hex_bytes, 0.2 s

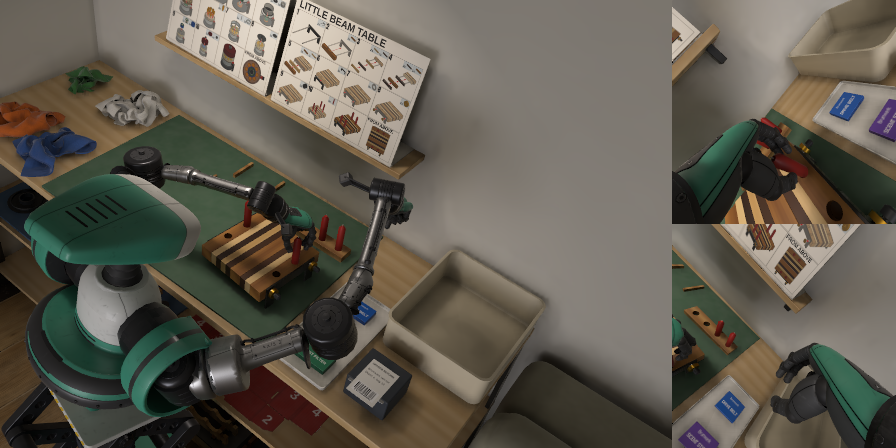R 262 1092 1205, 0 100 0, 42 0 91, 26, tips 15 26 125, 24 68 126, 7 67 125, -10 40 66, -21 39 60. L 72 1264 1289, 3 100 1, -87 3 -50, 28, tips 15 -25 124, 24 -68 125, 6 -68 125, -10 -41 64, -22 -40 57. Base. Camera 2232, 9 67 74, 99 -14 0

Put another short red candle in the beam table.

800800800800800800BA18008008008008008008008008008008008008008008007FF7FE7F6800800800B5B8008008008008008008008008008007FF812800800800800800800
